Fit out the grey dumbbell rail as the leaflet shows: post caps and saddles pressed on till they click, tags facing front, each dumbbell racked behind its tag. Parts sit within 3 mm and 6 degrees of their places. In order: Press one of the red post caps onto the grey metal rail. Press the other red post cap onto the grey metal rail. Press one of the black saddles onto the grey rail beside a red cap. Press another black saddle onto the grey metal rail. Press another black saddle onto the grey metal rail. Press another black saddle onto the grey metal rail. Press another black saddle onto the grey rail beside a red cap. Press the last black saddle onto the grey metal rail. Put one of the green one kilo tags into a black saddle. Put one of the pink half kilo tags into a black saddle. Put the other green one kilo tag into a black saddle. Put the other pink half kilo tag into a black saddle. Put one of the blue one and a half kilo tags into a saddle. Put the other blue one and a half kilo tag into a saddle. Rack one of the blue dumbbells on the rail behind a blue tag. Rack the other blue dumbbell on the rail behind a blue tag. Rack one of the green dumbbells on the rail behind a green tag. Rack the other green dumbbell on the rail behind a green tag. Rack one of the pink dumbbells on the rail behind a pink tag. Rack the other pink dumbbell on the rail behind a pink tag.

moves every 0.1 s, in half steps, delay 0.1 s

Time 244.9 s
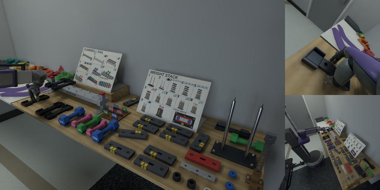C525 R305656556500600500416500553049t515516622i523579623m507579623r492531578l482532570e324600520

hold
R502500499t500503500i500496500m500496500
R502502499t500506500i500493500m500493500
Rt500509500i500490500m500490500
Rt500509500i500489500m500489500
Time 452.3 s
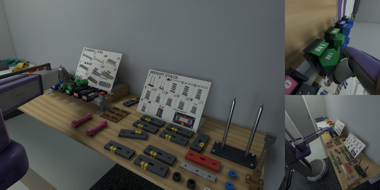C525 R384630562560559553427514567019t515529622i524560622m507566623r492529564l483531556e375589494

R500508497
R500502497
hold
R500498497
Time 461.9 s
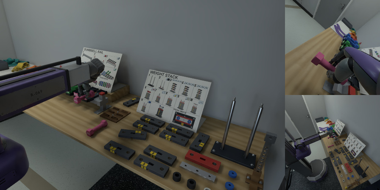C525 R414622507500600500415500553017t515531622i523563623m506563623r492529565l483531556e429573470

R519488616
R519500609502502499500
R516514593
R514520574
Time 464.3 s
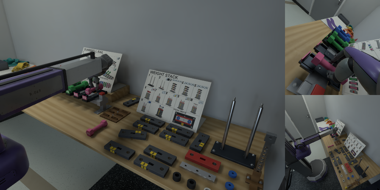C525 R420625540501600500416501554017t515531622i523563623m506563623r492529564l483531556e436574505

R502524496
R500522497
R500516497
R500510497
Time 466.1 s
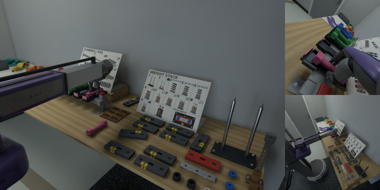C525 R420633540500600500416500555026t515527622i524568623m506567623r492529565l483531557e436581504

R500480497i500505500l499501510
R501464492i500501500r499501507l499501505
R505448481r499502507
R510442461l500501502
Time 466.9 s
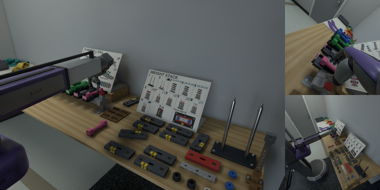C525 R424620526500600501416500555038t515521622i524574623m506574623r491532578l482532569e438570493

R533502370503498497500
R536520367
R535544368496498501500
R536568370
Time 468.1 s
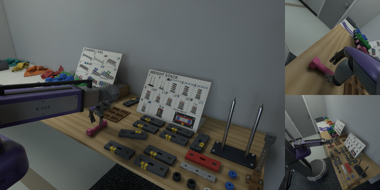C525 R439646468500600501415500553038t515521622i524574623m506574623r491532578l482532570e448591438

hold
hold
hold
R500500500
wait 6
R500508500
R500518503
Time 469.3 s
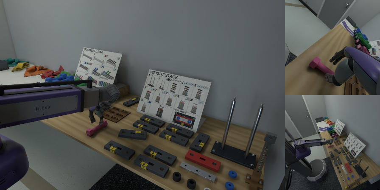C525 R439646469500600500416500553038t515521622i524574623m506574623r491532578l482532570e448591438

R500528503
R498532501
R500530500
R500524497
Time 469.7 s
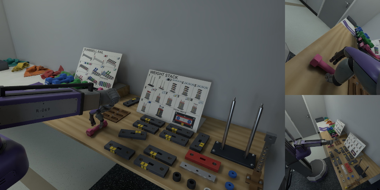C525 R438653469500600500416500553038t515521622i524574623m506574623r491532578l482532570e448596439

R500512497
hold
hold
Rt500503500i500498500m500499501
Rt500506500i500494500m500496501
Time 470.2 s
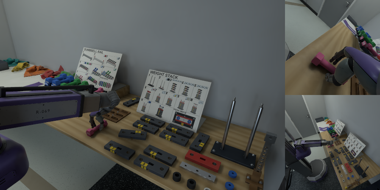C525 R438655469500600500416500553038t515521622i524574623m506574623r491532578l482532570e448599439

Rt500509500i500491500m500492500
Rt500511500i500489500m500490500
Rt500511500i500494500m500489500
Rt500502500i500494499m500495500
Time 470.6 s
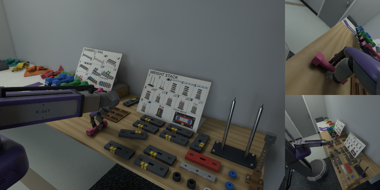C525 R438655469500600500416500553020t515530623i524565623m506565623r491532578l482532570e448598439

Rt501504498i500497499m500498499
Rt501511496i499494499m500495497r500499497l501500499
Rt502518493i498491498m499492496r500499496l502499496
Rt502520492i498490498m499491496r500499496
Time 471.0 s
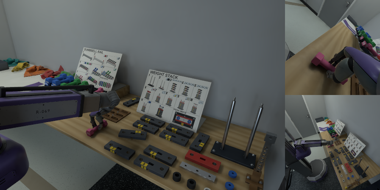C525 R438655469500600500416500554018t515531622i524564623m507564623r491531577l482532569e448599439

Ri498489497m499491496r500499496l502499496
Rt502519493r500499496l502499496
R500498500r500499496
Rr500499496l501499496
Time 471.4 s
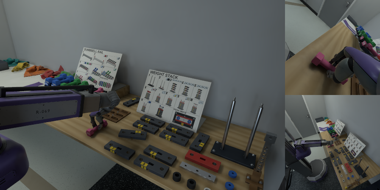C525 R438655469500600500415500553017t515531622i523563623m506563623r492530573l484530564e448599439

Ri499490498r500499496l500500497
hold
R500492500r500499496l500500498
R500484500
R498466504r500500496l501501498
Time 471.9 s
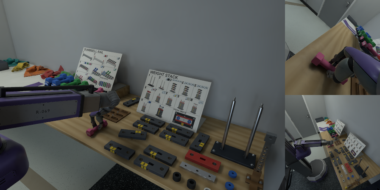C525 R438655469500600500416500554017t515531622i524563623m506563623r492529569l483530560e448598439

R494442512
R486418530r500500496l500501499
R475406551
R462400577
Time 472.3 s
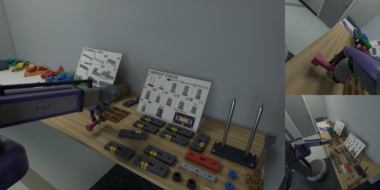C525 R437645472501600500416500554017t514531622i524563623m506563623r492529566l484531557e447590441

R454400599
R449408614503500500500
R445424620507500499500
R444446621
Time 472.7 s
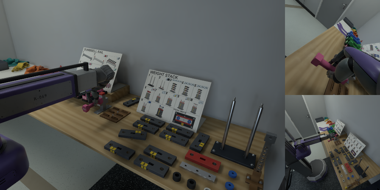C525 R429626491501600500415501553017t514531622i524562623m506563623r492528565l483531557e441574458

R445470622501500502500
R445488625497500503500
R446496624
R446500621
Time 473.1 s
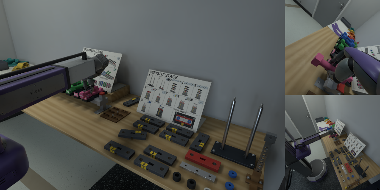C525 R417619517501600500415501553017t514531622i524562623m506563623r492528565l483531557e432569482

R447504618
R451512607
R460520590
R472522567
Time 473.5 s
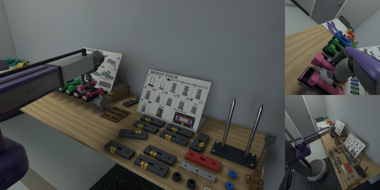C525 R406620541501600499415501553017t514531622i524562623m506563623r492528565l483531557e424570506

R483518542
R492510522
R498502507
hold
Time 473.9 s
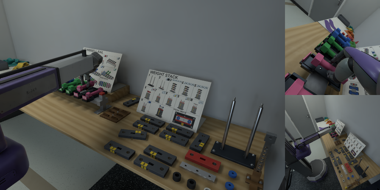C525 R402625552500600500415501553017t514531622i524562623m506563623r492528565l483531557e421574516

hold
hold
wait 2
R502494496
hold
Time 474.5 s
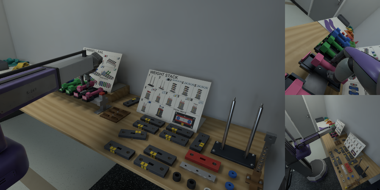C525 R402625552500600500415500553017t514531622i524562623m506563623r492528565l483531557e421574516

hold
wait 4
R503506497498504501500
R503520497498508501500
R503526497498506501500
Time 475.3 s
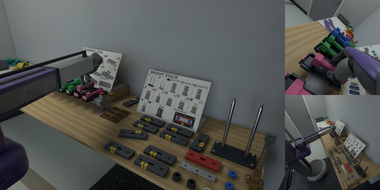C525 R402626552500600499416500555017t514531622i524562623m506563623r492528565l483531557e421575515

R500522497
R502516499
R500510497
R500504497t504520493r500501498l501500500
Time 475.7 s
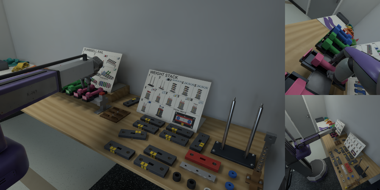C525 R402632552500600499417500556017t514531622i524562623m506563623r492528565l483531557e421580515

R500500497
hold
hold
hold
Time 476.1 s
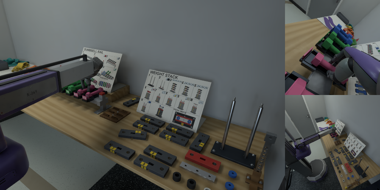C525 R402632552500600499417500556017t514531622i524562623m506563623r492529564l483531556e421581515

R500502497t502510497i499495499m500496499r500500499
Rt500499500i500499500m500499500r500500501
Ri500501500m500501500r499500500
Ri500501500r500500499
Rt501500500i500501500m500501500r500500499
Rt500499500i500501500m500502500
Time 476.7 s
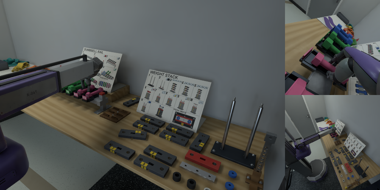C525 R402633552500600499417500556020t514529622i524564623m506564623r492529565l483531556e421581515

Rt500495500i500506500m500505500r500500501l500500501
Rt500492500i500509500m500508500r499500503l499500505
Ri500510500m500509500r499501510
Rm500505500l500501509
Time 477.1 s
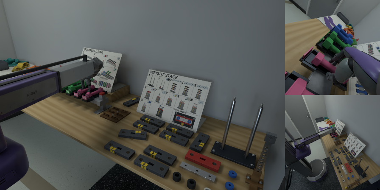C525 R402633552500600499417500556032t514524623i524571624m506571623r492529567l482531559e421581515

Rt501498499i500502499l500501505
Rr500502505l500502507
Rt501500500r500501503l500501502
R502492496r500501503l500501505
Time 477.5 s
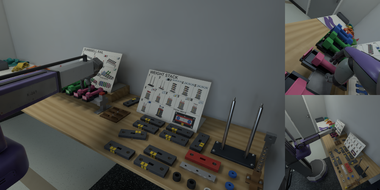C525 R402633552500600499417500556038t515521622i524574623m506574623r492531576l482532567e421581515

R501484494
R494468487
R484450474
R475430456l500500501
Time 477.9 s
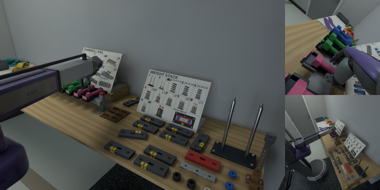C525 R401629550500600499417500556038t515521622i524574623m506574623r492531578l482533570e420579514

R464416439
R458412433
R461422436
R470438447
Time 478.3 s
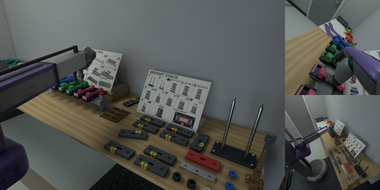C525 R394613539500600500417500556038t515521622i524574623m506574623r492531578l482532570e414566504

R480458462
R489476480
R495490491
hold
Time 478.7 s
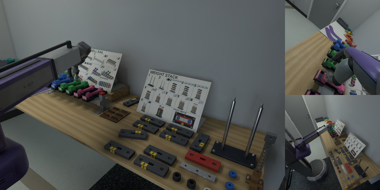C525 R390606533500600499417500556038t515521622i524574623m506574623r492531578l482532570e410558496

hold
hold
hold
hold
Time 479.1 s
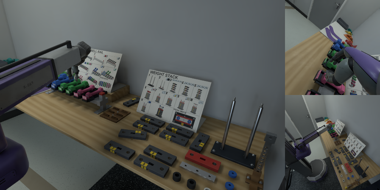C525 R390606533500600499417500556038t515521622i524574623m506574623r492531578l482532570e409558496

hold
hold
hold
hold
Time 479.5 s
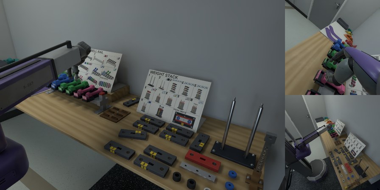C525 R390606533500600499417500556038t515521622i524574623m506574623r492531578l482532570e409558496

done
